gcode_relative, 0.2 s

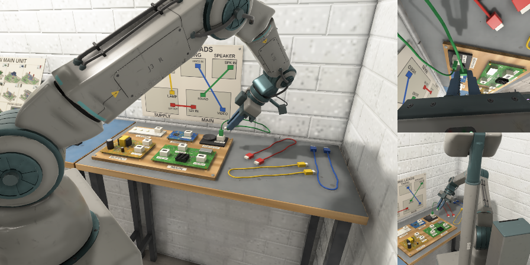R 630 111 895, -23 55 -80, -73 -64 -23, 14. Base. Camera 50 -413 1204, 59 70 -40, 76 -65 -1

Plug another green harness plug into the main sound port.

G91 G1 X-13.8 Y4.4 Z10.3 A-10.7 B-6.8 C7.1 S0.0
